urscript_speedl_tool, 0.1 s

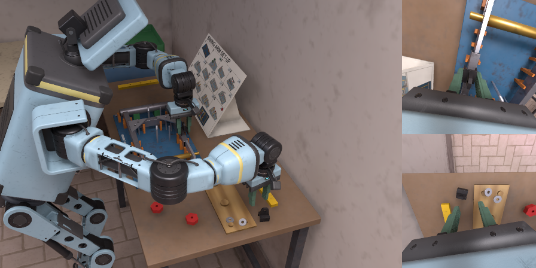R 199 950 943, 0 100 1, -85 0 -53, 42. L -49 949 1305, 0 100 0, -94 0 -33, 27. Base. Camera 1036, 1 60 80, 100 -2 0

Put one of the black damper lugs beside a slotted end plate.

speedl(in_tool([0.000, 0.000, 0.000, 0.00, 0.00, 0.00]), a=5) # right
rq_move(157) # right
speedl(in_tool([0.001, 0.019, 0.020, 0.00, 0.00, 0.00]), a=5) # left
rq_move(255) # left
set_base([0.000, 0.000, 0.00])
